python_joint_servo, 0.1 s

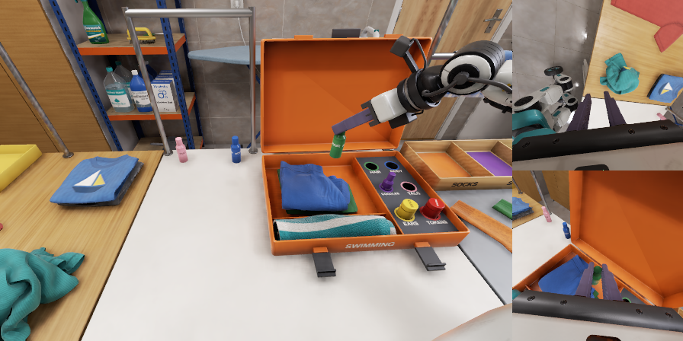R joints 42 93 -34 111 -94 52 11, 527 -435 981, 70 13 -71, 19 -98 1, 19. L joints 81 86 -50 116 113 -103 -54, 353 355 1021, 14 -26 -96, 99 2 14, 31. Torso joints 292. Base. Head -24 40. Camera 148 -35 1270, 70 -31 -64, -41 -91 0
right.servo_j([0.726, 1.615, -0.591, 1.941, -1.636, 0.910, 0.197])
right.gripper.move(0.019)
left.servo_j([1.422, 1.508, -0.878, 2.026, 1.966, -1.792, -0.938])
left.gripper.move(0.031)
torso.move(0.292)
base.move(0.000, 0.000, 0.000)
head.move(-0.420, 0.699)

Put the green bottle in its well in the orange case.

right.servo_j([0.703, 1.708, -0.639, 1.881, -1.513, 0.822, 0.080])
right.gripper.move(0.015)
left.servo_j([1.422, 1.506, -0.878, 2.026, 1.965, -1.793, -0.937])
